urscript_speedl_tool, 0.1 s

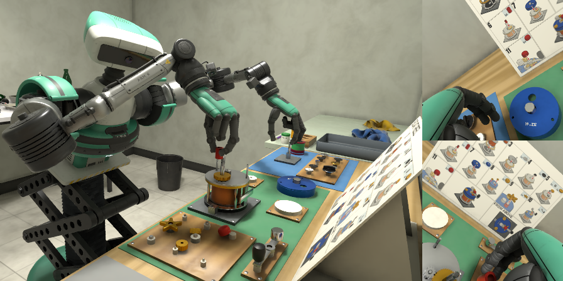R 30 190 668, 0 100 0, 85 0 -52, 11, tips 15 32 124, 24 58 126, 6 58 125, -10 42 56, -22 41 51. L 236 223 932, 1 100 0, -90 1 44, 48, tips 15 -17 124, 24 -77 125, 6 -82 125, -10 -40 66, -21 -39 59. Base. Camera 356, 1 25 97, 100 -5 0

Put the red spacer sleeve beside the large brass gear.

speedl(in_tool([0.087, -0.021, 0.011, 0.00, 0.00, 0.00]), a=5) # right
rq_move(255) # right
set_thumb([0.000, 0.000, 0.000]) # right
set_index([0.000, 0.000, 0.000]) # right
set_middle([0.000, 0.000, 0.000]) # right
set_ring([0.000, 0.000, 0.000]) # right
set_little([0.000, 0.000, 0.000]) # right
speedl(in_tool([0.000, 0.000, 0.000, 0.00, 0.00, 0.00]), a=5) # left
rq_move(159) # left
set_thumb([-0.001, 0.035, 0.001]) # left
set_index([0.000, -0.010, 0.001]) # left
set_middle([0.000, 0.035, 0.000]) # left
set_ring([0.000, 0.000, 0.000]) # left
set_little([0.000, 0.000, 0.000]) # left
set_base([0.000, 0.000, 0.00])
